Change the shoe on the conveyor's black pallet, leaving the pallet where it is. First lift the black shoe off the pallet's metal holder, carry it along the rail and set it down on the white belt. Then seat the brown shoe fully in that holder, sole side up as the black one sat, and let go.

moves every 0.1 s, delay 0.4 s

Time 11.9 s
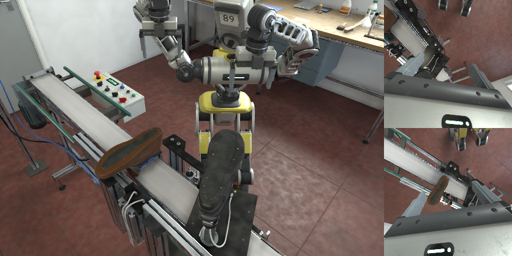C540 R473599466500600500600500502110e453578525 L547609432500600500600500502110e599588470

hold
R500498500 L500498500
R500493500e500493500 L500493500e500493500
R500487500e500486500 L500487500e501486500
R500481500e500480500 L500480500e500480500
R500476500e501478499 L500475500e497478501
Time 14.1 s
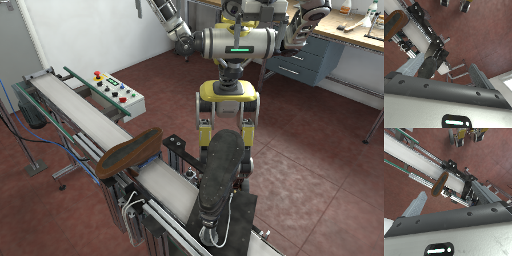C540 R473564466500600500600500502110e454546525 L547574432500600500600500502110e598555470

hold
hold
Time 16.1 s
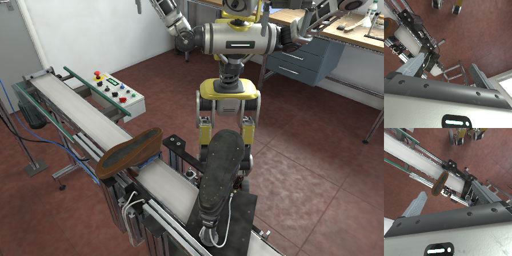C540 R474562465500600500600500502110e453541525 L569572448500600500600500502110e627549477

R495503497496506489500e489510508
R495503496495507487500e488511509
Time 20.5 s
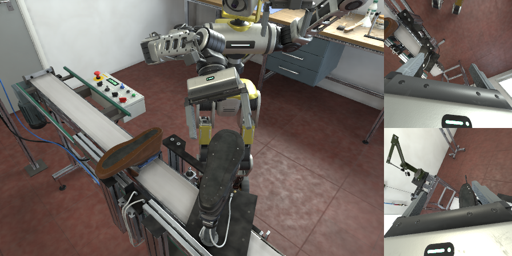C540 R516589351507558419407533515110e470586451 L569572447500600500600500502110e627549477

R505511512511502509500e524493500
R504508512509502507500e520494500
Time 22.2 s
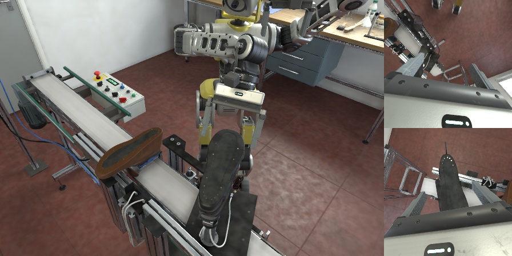C540 R521606363479585451405494530110e497578449 L569572448500600500600500502110e627549477

R494539492
R495537492
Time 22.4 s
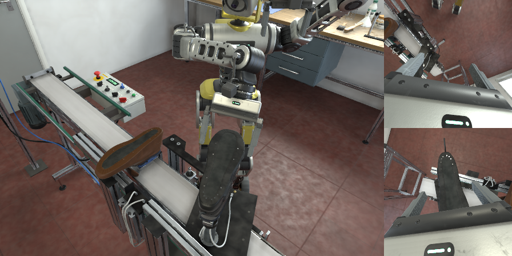C540 R520612362479585451405494530110e495581448 L569572448500600500600500502110e627549477

R496529493
R497520495
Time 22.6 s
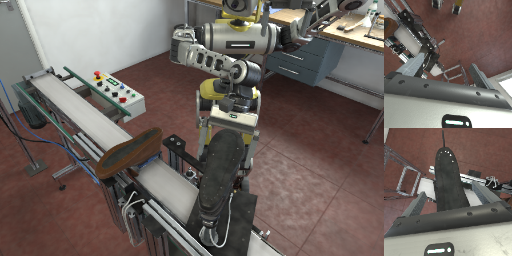C540 R519621360479585451405494530110e493584447 L569572448500600500600500502110e627549477

R499510498
hold
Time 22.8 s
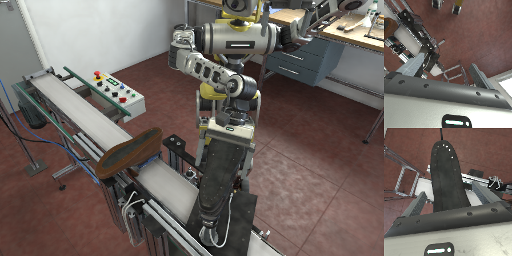C540 R518629358479585451405494529110e492589446 L569572448500600500600500502110e627549477

hold
hold
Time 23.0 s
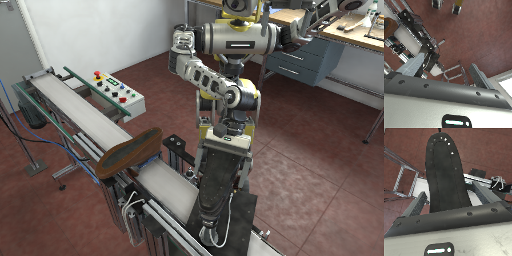C540 R517635357479585451405494530110e492592446 L569572448500600500600500502110e627549477

hold
hold
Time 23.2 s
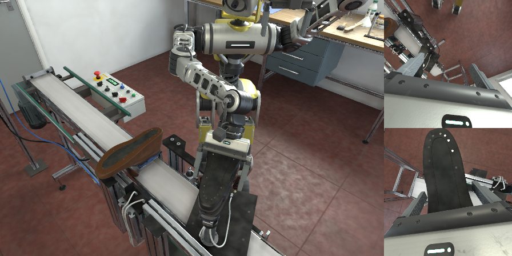C540 R517636356479585451405494529110e492594445 L569572448500600500600500502110e627549477

hold
R500500500500500500460
R500500500500500500460
R500500500500500500460
R500500500500500500490
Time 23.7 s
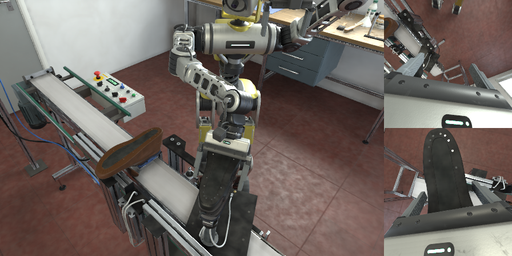C540 R517636356479585451405494529110e492594446 L569572448500600500600500502110e627549477

R500500500500500500490
R500500500500500500490
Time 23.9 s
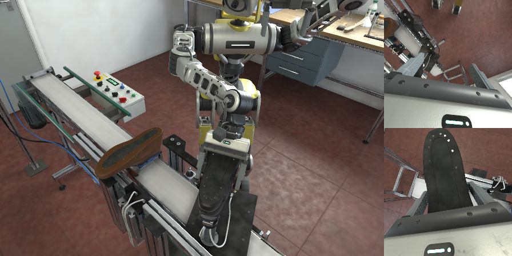C540 R517636356479585451405494529082e492594446 L569572448500600500600500502110e627549477

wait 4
R500494500
R500488500
R500481500
R500475501
R500468504
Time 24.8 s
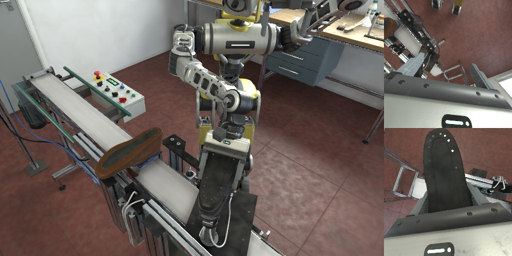C540 R517636356479585451405494530082e492594445 L569572448500600500600500502110e627549477

R498466508
R489464519500501500500e475478506
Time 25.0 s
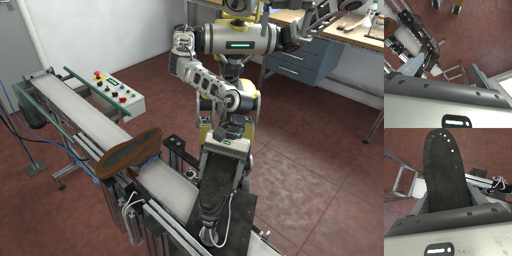C540 R517636356479585451405494529082e492593446 L569572447500600500600500502110e627549477

R480469530499502501490e454478510
R472479540500502500490e443483514
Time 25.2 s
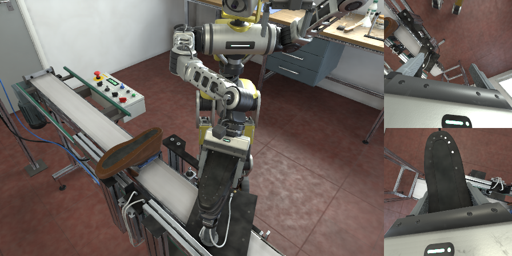C540 R517632356479585451405494529082e493592446 L569572447500600500600500502110e627549477

R469490545500502500490e442489518
R468496546500502500500e444494522
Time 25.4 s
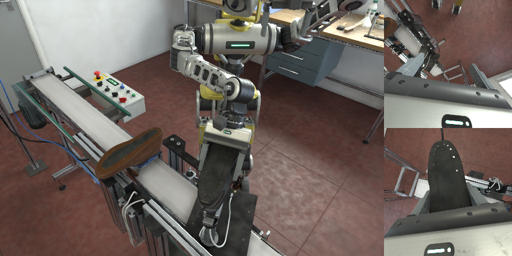C540 R517626357480585452405494529079e493589446 L569572447500600500600500502110e627549477

R468499547501502500500e450497524
R469504546501503500500e455500525
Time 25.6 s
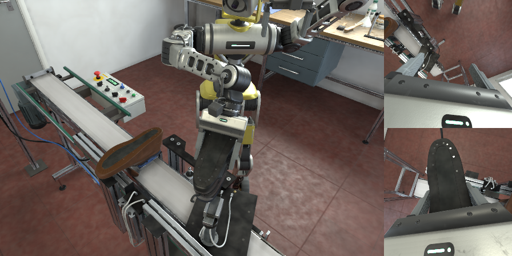C540 R513620362478584451405493531080e483585448 L569572447500600500600500502110e627549477

R471512543500503500500e459506525
R475525537500502500500e464513523
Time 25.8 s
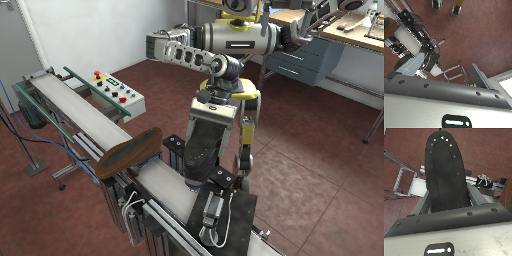C540 R506619371478584451405494532080e471582452 L569572447500600500600500502110e627549477

R479535532e471518519
R484542525501501500500e478518515
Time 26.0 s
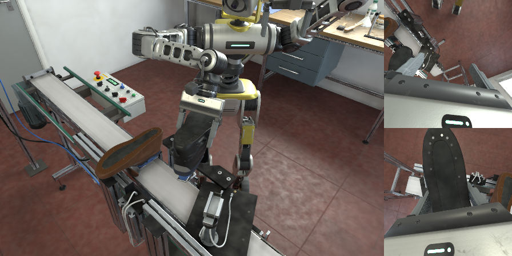C540 R499620380477585452406493533079e459582456 L569572447500600500600500502110e627549477

R489545519e485519510
R493547513500501500500e491520505
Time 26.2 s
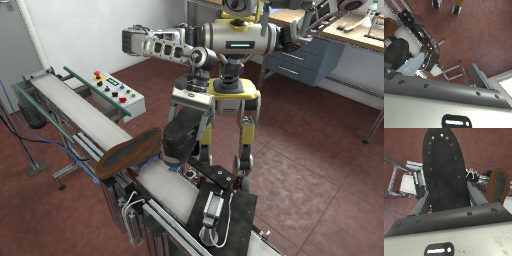C540 R493623389476584452407494535079e450583462 L569572447500600500600500502110e627549477

R496549509e496519501
R498549506e501518497
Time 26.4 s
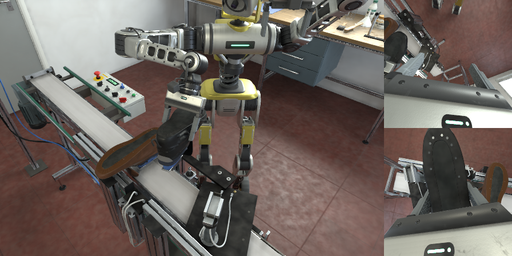C540 R488631396476584452407493536079e444588466 L569572447500600500600500502110e627549477

R500549504e503519495
R501543502e506517493
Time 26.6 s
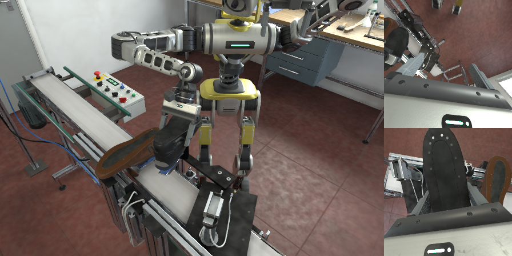C540 R485642400476585452407494536079e440592468 L569572447500600500600500502110e627549477

R501537502
R501526502
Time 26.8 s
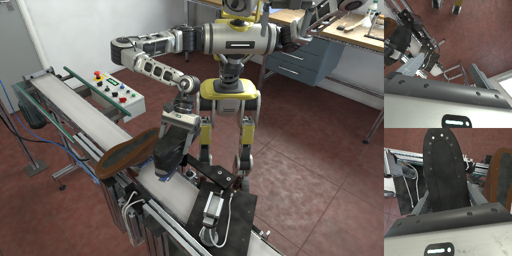C540 R484653401475584452407494537079e439596469 L569572447500600500600500502110e627549477

R501516502
R501510502
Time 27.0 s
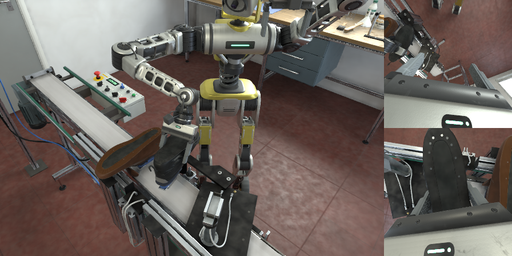C540 R483665402475584452407494537079e439601468 L569572447500600500600500502110e627549477

R502513505
R502513506
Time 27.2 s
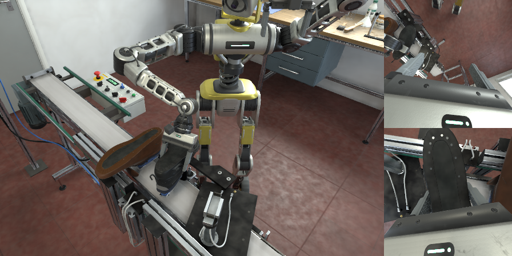C540 R483674402475584452407494537079e441604467 L569572447500600500600500502110e627549477

R502513507
hold
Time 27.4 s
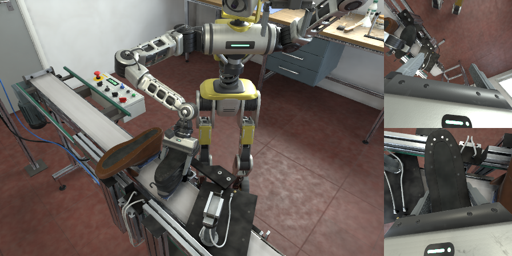C540 R483677401475584451407494537080e441606466 L569572448500600500600500502110e627549477

hold
R503512505505498498500
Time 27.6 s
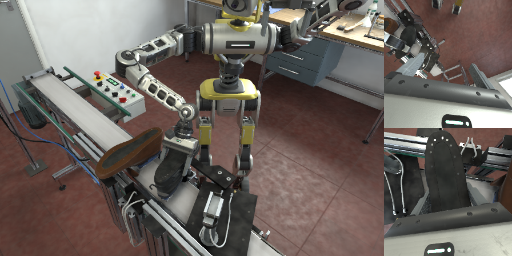C540 R483677400474583451407493537079e442606466 L569572448500600500600500502110e627549477

R503511502506495498500
R504510500507493498500
R503508498507492498500
